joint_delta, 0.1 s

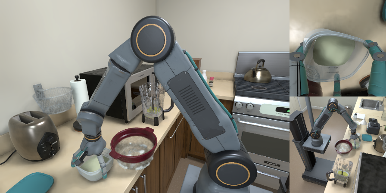R joints -14 27 116 -25 29 38, 535 90 41, 24 -7 -97, 93 -26 25, 140, tips 0 -79 147, 68 40 146, -67 36 146. Torso joints 525. Camera 102 412 511, 45 -82 -35, -88 -47 -4

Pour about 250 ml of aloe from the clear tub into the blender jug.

R500499500498499502502t500483492i513507494m485511493
